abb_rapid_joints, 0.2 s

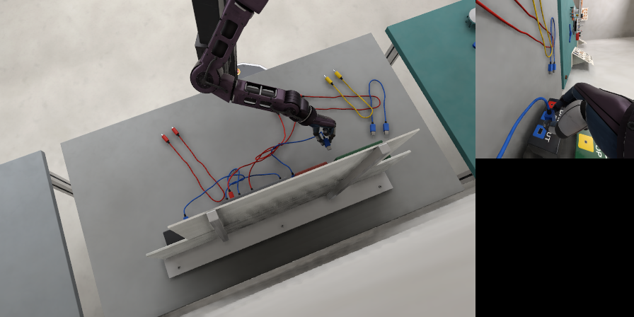R joints -37 36 21 113 22 -29 -36, 342 -433 937, 36 -61 -71, 87 50 2, 5, tips 14 26 104, 14 49 105, 6 38 52, -8 36 47, -18 35 42. Torso joints 822. Base. Camera 137 -883 2058, -6 29 -95, 99 16 -2
MoveAbsJ [-37.4,36.1,20.9,113.0,22.4,-28.9,-35.7], vmax, fine, tool0;
g_MoveTo 5.2;
Set_thumb [13.6,25.7,103.8];
Set_index [13.5,49.3,105.0];
Set_middle [5.9,37.7,52.1];
Set_ring [-8.4,36.0,46.8];
Set_little [-18.2,35.1,42.3];
Set_torso [822.5];
Set_base [0.0,0.0,0.0];

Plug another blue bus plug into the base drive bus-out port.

MoveAbsJ [-33.9,37.6,18.0,106.8,23.2,-25.7,-36.3], vmax, fine, tool0;
g_MoveTo 0.0;
Set_thumb [15.4,37.0,100.2];
Set_index [15.2,38.4,101.0];
Set_middle [5.8,37.7,52.0];
Set_ring [-8.9,35.4,47.4];
Set_little [-17.7,34.4,42.9];
Set_base [0.0,-0.2,0.0];
